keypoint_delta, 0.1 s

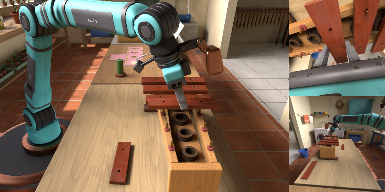R 108 301 521, 35 94 1, -1 0 100, 43. Camera 506, 0 48 88, 100 0 0

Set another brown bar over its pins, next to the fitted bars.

R499504501500499509501500489
